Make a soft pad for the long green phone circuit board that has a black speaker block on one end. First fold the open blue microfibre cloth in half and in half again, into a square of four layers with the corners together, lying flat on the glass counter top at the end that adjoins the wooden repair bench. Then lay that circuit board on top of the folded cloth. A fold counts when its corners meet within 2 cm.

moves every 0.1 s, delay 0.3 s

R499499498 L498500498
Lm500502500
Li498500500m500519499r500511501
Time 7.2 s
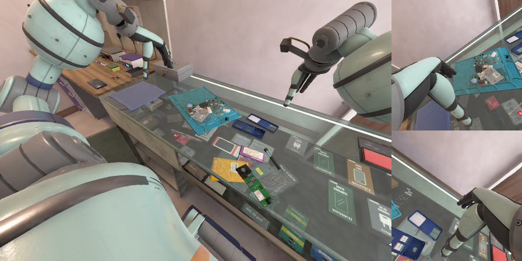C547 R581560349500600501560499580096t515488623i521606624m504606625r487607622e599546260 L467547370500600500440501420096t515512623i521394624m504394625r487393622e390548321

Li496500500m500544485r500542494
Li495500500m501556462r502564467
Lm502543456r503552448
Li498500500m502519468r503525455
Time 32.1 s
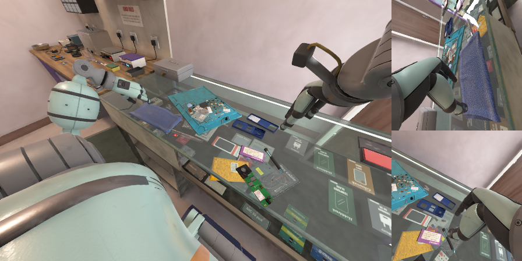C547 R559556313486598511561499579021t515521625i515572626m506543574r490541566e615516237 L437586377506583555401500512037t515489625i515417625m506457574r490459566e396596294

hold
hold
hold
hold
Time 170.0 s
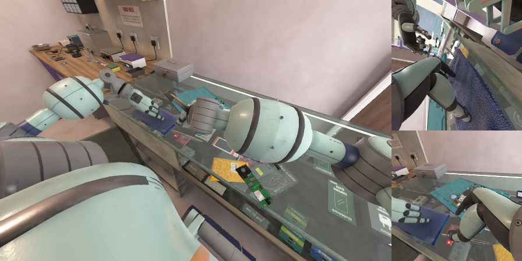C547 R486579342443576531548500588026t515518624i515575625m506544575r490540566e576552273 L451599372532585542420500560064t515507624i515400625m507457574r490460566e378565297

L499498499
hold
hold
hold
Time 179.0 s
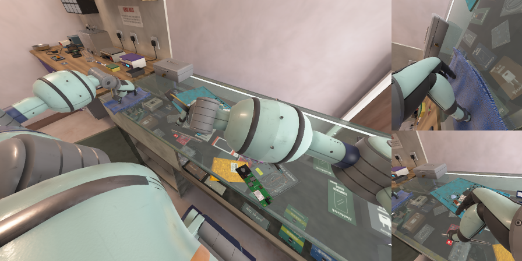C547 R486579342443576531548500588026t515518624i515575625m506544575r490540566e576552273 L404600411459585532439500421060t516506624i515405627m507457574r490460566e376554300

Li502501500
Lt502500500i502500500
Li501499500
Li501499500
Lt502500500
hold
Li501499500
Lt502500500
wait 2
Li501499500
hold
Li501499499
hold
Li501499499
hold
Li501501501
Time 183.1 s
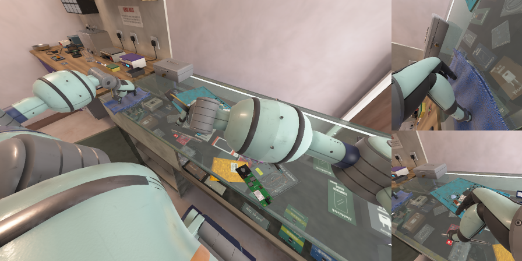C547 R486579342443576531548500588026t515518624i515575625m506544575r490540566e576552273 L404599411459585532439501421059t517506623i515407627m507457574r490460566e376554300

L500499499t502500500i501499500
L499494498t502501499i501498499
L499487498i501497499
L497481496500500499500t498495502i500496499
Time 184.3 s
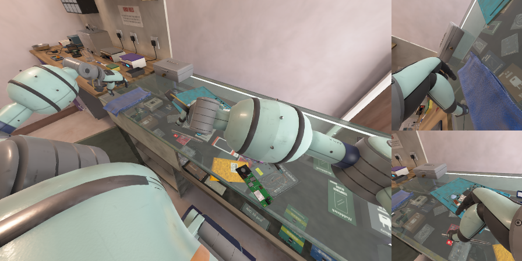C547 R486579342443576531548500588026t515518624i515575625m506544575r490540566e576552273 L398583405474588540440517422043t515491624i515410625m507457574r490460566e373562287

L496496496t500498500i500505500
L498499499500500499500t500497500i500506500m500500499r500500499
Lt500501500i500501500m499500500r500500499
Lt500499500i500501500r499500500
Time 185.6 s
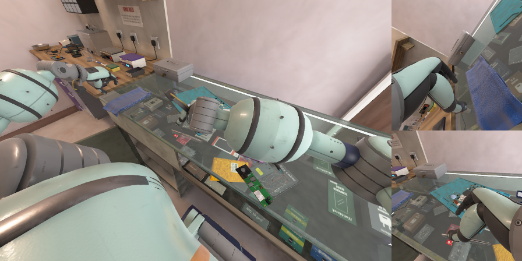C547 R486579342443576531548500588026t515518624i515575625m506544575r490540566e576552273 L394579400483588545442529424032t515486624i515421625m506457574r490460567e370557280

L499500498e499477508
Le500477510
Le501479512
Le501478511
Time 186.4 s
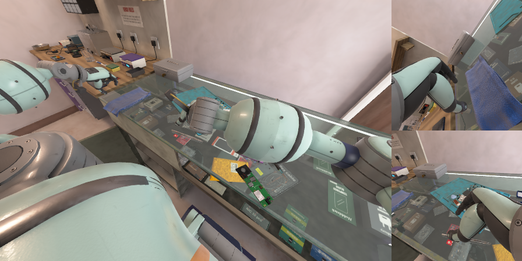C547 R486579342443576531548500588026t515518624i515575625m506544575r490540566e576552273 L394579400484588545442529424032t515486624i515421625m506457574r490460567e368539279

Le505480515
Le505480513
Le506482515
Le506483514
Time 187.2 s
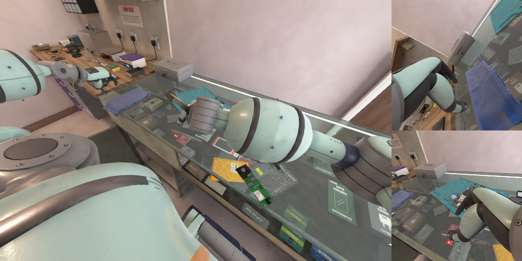C547 R486579342443576531548500588026t515518624i515575625m506544575r490540566e576552273 L394579400484587546442529424032t515486624i515421625m506457574r490460567e370522281

L487505483514497495500e505478498
L490506480516498494500e506477501
L490506479517498493500
L488506480518496493500
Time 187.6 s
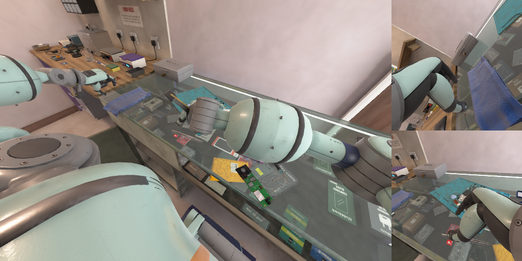C547 R486579342443576531548500588026t515518624i515575625m506544575r490540566e576552273 L392580397486582555446540426032t515486624i515421625m506457574r490460567e370519275

L489507481517497493500
L489508481517497493500
L491508482517497493500
L493512484517496492500
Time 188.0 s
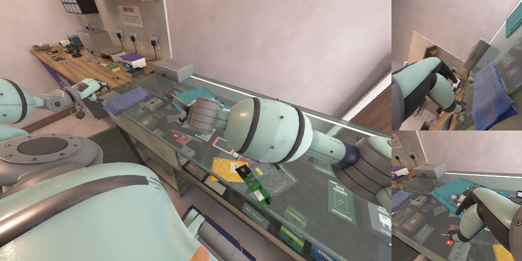C547 R486579342443576531548500588026t515518624i515575625m506544575r490540566e576552273 L389582389491567574454563437032t515486624i515421625m506457574r490460567e369519270

L495519487516496491500
L496522489516496491500
L497523489516496491500e499540519
Re503503498 L498521490514497492500e501537518
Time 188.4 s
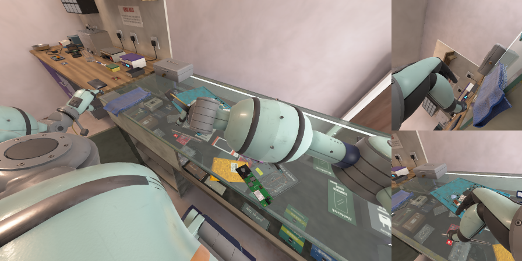C547 R486579342443576531548500588026t515518624i515575625m506544575r490540566e576552273 L386587382493547588465581454032t515486624i515421625m506457574r490460567e367530269

L498516493510498494500e503527519
L498511496507499494500e508504545
L499514496506498495500e517487574
L501519501504498498500e526492582
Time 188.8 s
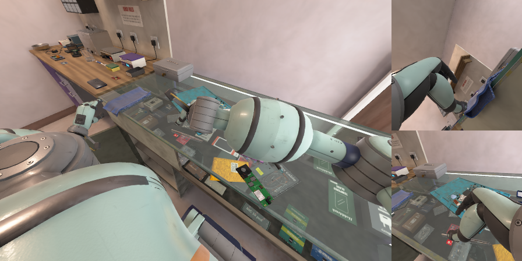C547 R486579342443576531548500588026t515518624i515575625m506544575r490540566e576552273 L385596378494528596478593472032t515486624i515421625m506457574r490460567e368544274

R500500500 L504522507e529506570
L506515513e523509547
L507506517e515508526
L506500517e509505517
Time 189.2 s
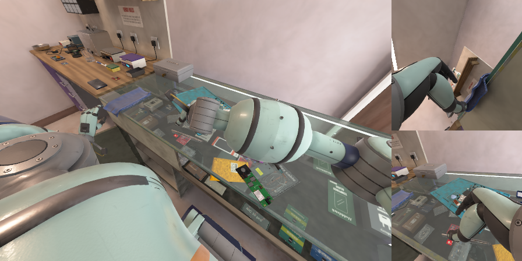C547 R486579342443576531548500588026t515518624i515575625m506544575r490540566e576552273 L385602378494521598483596479032t515486624i515421625m506457574r490460567e376541302

L506499516
L504501510500500500500
hold
hold
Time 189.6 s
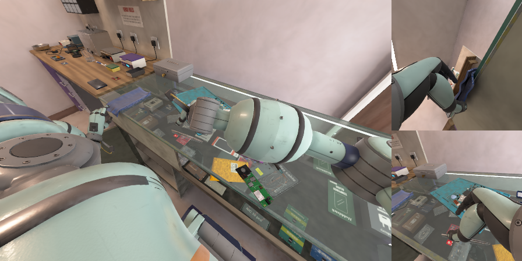C547 R486579342443576531548500588026t515518624i515575625m506544575r490540566e576552273 L388605385494521598483596479032t515486624i515421625m506457574r490460567e381543310

hold
L501501501500500499500
L503503503
L504502504
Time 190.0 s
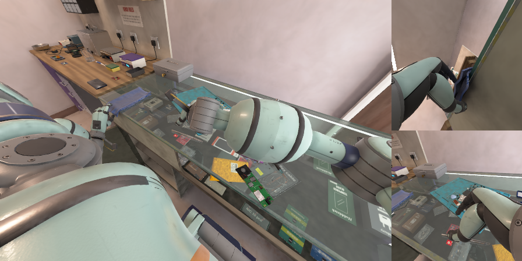C547 R486579342443576531548500588026t515518624i515575625m506544575r490540566e576552273 L389605387493520598483596479032t515486624i515421625m506457574r490460567e381543310

L503500504t500498500i500502500
L501498502r500500499
L500497499t500493499i500507499m501500498r500500498
L499497498t500498500i500502500m501500500r500500499e502500505
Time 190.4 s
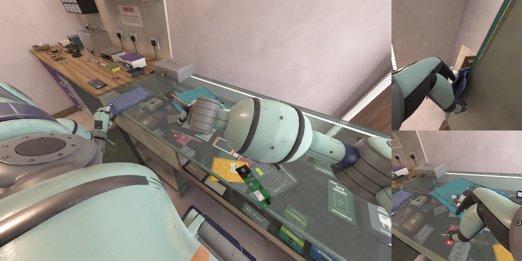C547 R486579342443576531548500588026t515518624i515575625m506544575r490540566e576552273 L391606389494520598484596479032t515486624i515421625m506457574r490460567e382544312

L499497499t500496500i500504500e503501506
L499498499t500497501i500503501r500500501e502499505
L499498498t500496500i500504500e502501503
L499498498t500496500i500505500e502501503
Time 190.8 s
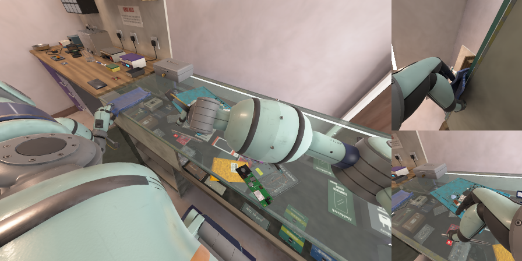C547 R486579342443576531548500588026t515518624i515575625m506544575r490540566e576552273 L391605389494520598484596479026t515482624i515425625m506457573r490460565e382543312

L499497499t500495500i500506500
L498498498
L498498498t500496500i500505500
L499498498t500495500i500505500
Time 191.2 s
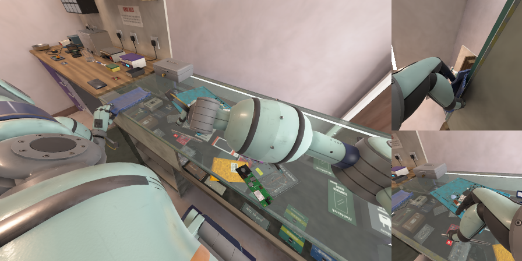C547 R486579342443576531548500588026t515518624i515575625m506544575r490540566e576552273 L391604389494520598484596479019t515478624i515430625m507457574r490460566e382542311

L499498498t500495500i500505500
L498499498t500495500i500505500
L498499498t500495500i501505500
L498499497t500495500i501505500
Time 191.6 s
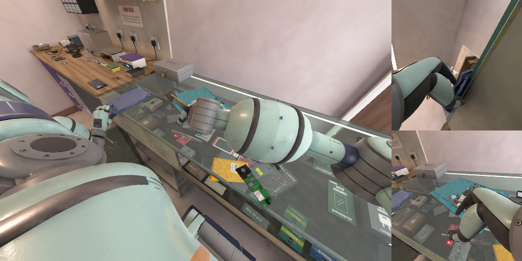C547 R486579342443576531548500588026t515518624i515575625m506544575r490540566e576552273 L390603388494520598484596479011t515472625i515436626m507457574r490460566e381541311

Lt500495500i501505500
L499499498t499495500i500506500
L499499498t499495500i500506500
Lt500495500i501507499
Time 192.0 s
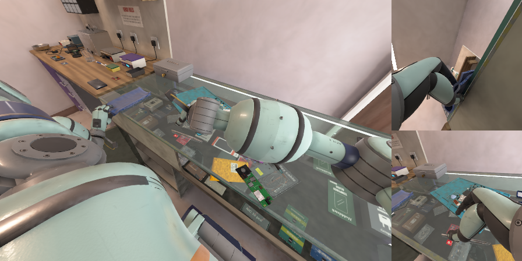C547 R486579342443576531548500588026t515518624i515575625m506544575r490540566e576552273 L390603388494520598484596479002t515466625i516442626m507457574r490460566e381541310

Lt500493499i501508498
Lt500491499i501508498
Lt500492498
Lt501486495i502514495m500500498r500500498
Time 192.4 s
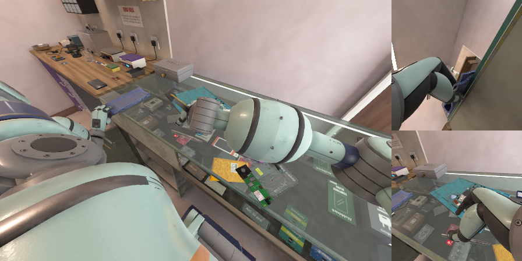C547 R486579342443576531548500588026t515518624i515575625m506544575r490540566e576552273 L390603387494520598484596479000t515464626i516445627m507457574r490460566e381541310

Lt502480492i504521492m500500497r500500497
Lt502477491i504522491m500500497
Lm500500497r500500497
L499500500m500500497r500500497
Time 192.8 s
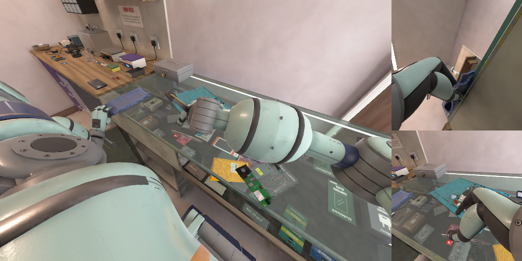C547 R486579342443576531548500588026t515518624i515575625m506544575r490540566e576552273 L390603387494520598484596479000t515464626i516446626m507457573r490460565e381541310

Lm500500497
Lt502478492m500500497r500500497
Lm500500497
Lm500500497r500499497
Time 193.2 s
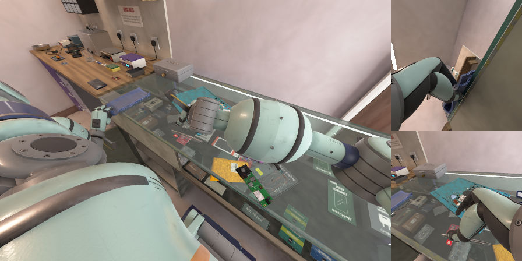C547 R486579342443576531548500588026t515518624i515575625m506544575r490540566e576552273 L390603388494520598484596479000t515463625i516446626m507457569r490460561e381541310

Lm500500497
L500495501499500501500r500499498
L502485503496500503500m500499498r500499498
L504478505494500504500
L505476506493500505500m500499499r500499499
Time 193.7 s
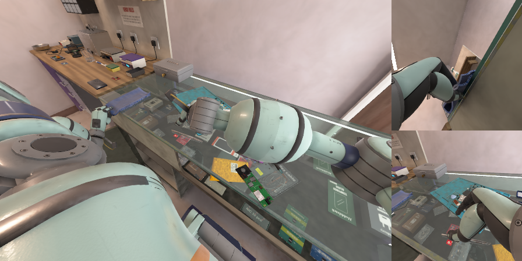C547 R486579342443576531548500588026t515518624i515575625m506544575r490540566e576552273 L390602388493521598483596478000t515463625i516446626m507457564r490459557e381540310

L506478507491500507500m500499499
L507481509489500509500
L508483511487501510500
L508483511487501510500
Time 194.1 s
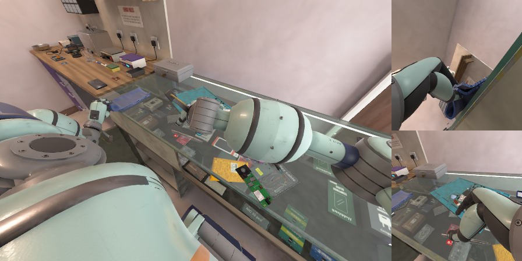C547 R486579342443576531548500588026t515518624i515575625m506544575r490540566e576552273 L392593391491531595476591467000t515463625i516446626m507455563r490458556e375530299

L508484510487500510500
L508485511487500510500
L509487511487501509500
L509491512486501509500
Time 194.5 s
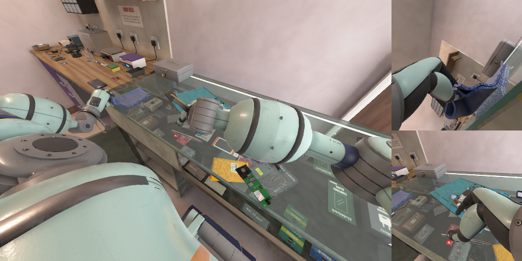C547 R486579342443576531548500588026t515518624i515575625m506544575r490540566e576552273 L396587396484547587463579451000t515463625i517446626m507455563r490457556e374521291

L509494512486500510500
L509495511487500510500
L509495512487500510500
L508495512487500510500
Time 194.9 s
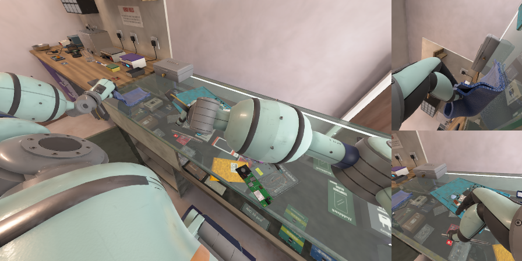C547 R486579342443576531548500588026t515518624i515575625m506544575r490540566e576552273 L399583401477561576452561437000t516463625i517446626m507455563r490457556e375514290

L508495511488500509500
L507496509490500508500
L505496507491500507500e528478530
L504497507491500506500e538472534
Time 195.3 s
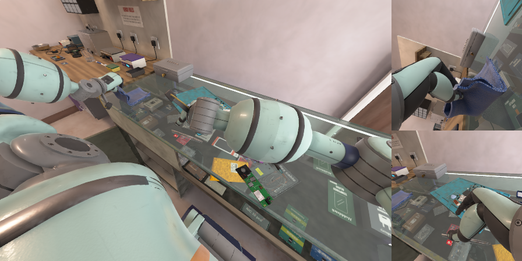C547 R486579342443576531548500588026t515518624i515575625m506544575r490540566e576552273 L403582406467570563445540427000t516463625i517447626m507455563r490457556e381505296

L505499508491500506500e547471538
L507501509492500507500e551475539
L508501510491500508500e556479540
L509503512488501509500e564483542
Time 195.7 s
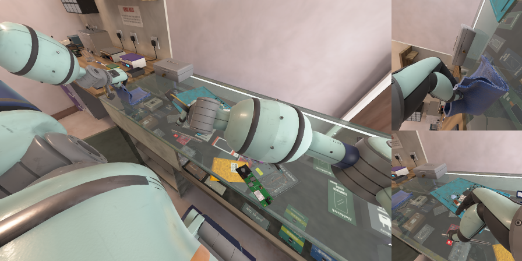C547 R486579342443576531548500588026t515518624i515575625m506544575r490540566e576552273 L406581410459575553442523422000t516464626i517447626m507455563r490457556e395493306

L510504513487501509500e567491541
L511504514487500510500
L510505513487500510500
L509505513487500509500
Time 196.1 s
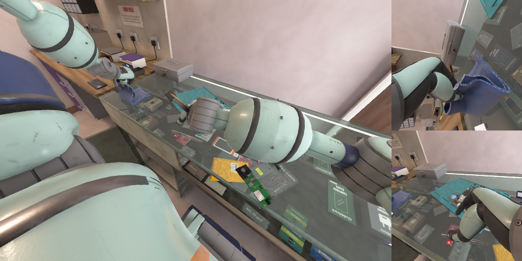C547 R486579342443576531548500588026t515518624i515575625m506544575r490540566e576552273 L410583415450576541439502421000t516464626i517447626m507455563r490457556e417485319

L508506511489500509500
L508508510490500508500
L508510510490500507500e529524523
L507510509491500507500e522526521
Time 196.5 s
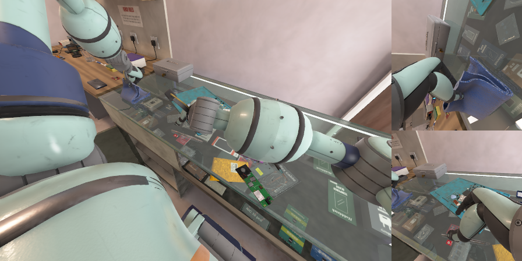C547 R486579342443576531548500588026t515518624i515575625m506544575r490540566e576552273 L414586420439575526441479422000t516464626i517447626m507455563r490457556e436487329

L505509508492500507500e518526519
L504508507493500506500e514525517
L503504504496500504500e509520513
L501501500e506514509
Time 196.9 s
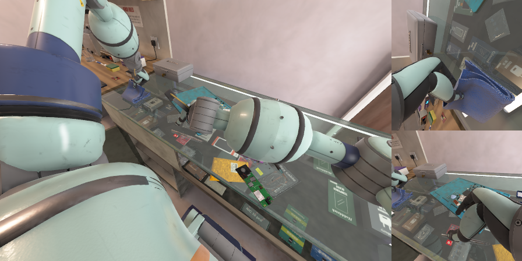C547 R486579342443576531548500588026t515518624i515575625m506544575r490540566e576552273 L418590425431571515444461427000t516464626i517447626m507455563r490457556e444494335

Le505511506
hold
hold
hold
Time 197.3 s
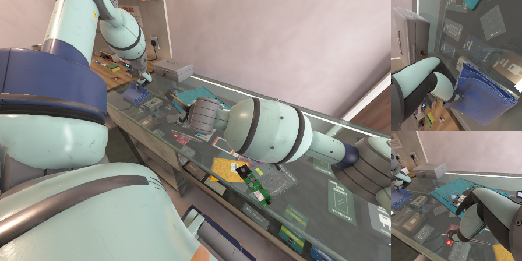C547 R486579342443576531548500588026t515518624i515575625m506544575r490540566e576552273 L419592426428569513446457428000t516464626i517447626m507455563r490457556e445497337

hold
L499498498
hold
hold
hold
